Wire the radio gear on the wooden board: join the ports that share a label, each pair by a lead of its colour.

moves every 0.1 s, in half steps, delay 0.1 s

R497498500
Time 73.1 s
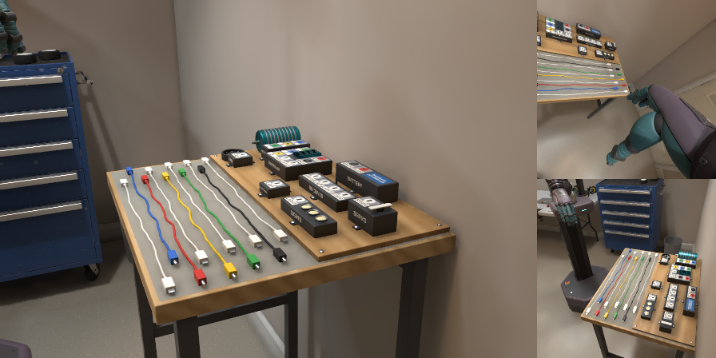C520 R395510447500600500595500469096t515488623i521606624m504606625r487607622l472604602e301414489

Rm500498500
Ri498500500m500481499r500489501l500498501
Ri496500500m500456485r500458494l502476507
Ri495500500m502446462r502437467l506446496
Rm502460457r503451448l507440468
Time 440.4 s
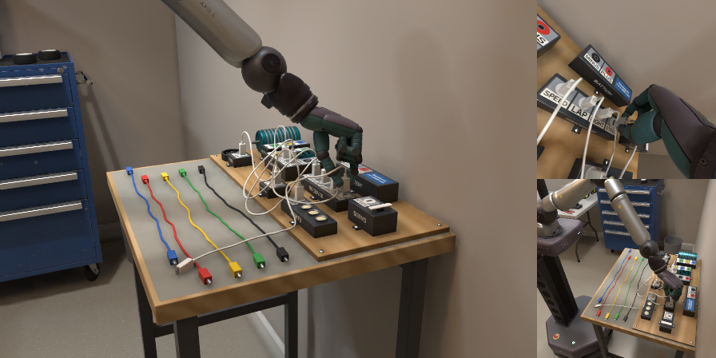C520 R534571462516594470596492528001t514536624i516559625m506545563r490543556l478542551e436462471

hold
R498504498
hold
hold
hold
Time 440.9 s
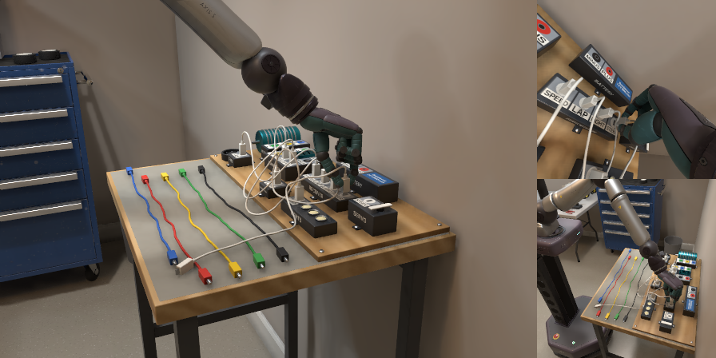C520 R534572462516594470596492528001t513536624i516559625m506545563r490543556l478542551e437463471

R498504496500492500500
R498502496500486500500
R498502496502486500500
R498502496502494502500
R498504496500512502500
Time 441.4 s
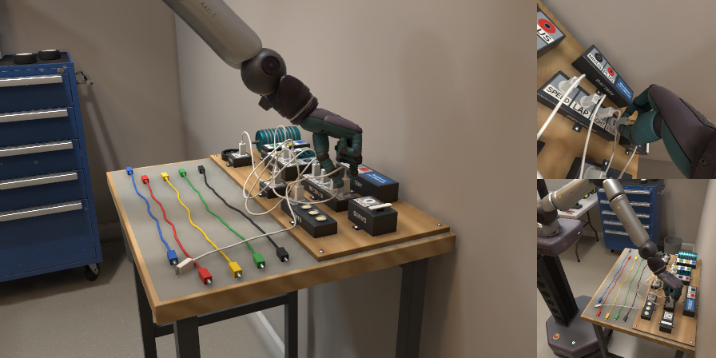C520 R534572462518594471594492533001t513536624i516559625m506545563r490543556l478542551e438461468

R498504498500526502500
R498502502500526500500
hold
R498502498500500500500
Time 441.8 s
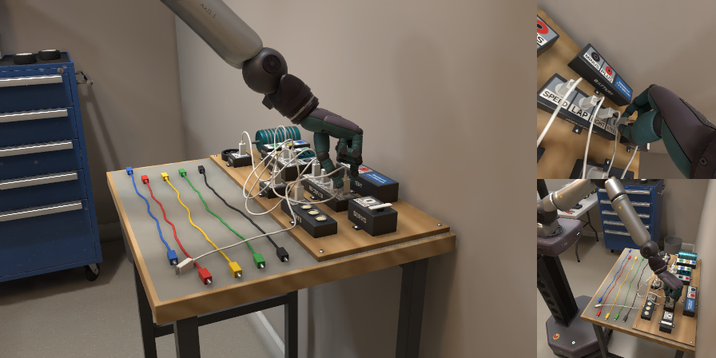C520 R534572463515594470597493524001t513536624i516559625m506545563r490543556l478542551e435464474

R498502496500490500500
R498502494500488500500
hold
hold
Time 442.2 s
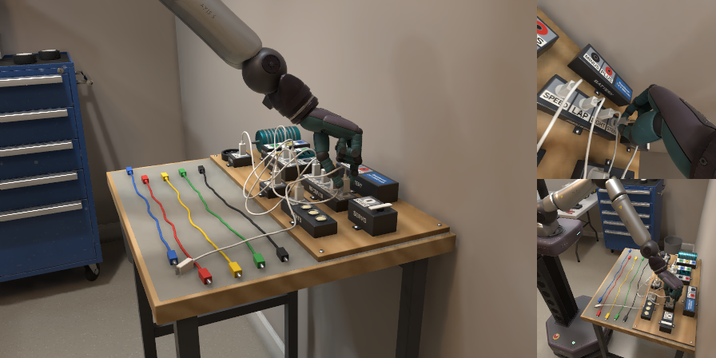C520 R534572462516594470596492527001t513536624i516559625m506545563r490543556l478542551e437463472

hold
R498502498
hold
R498504498500496500500
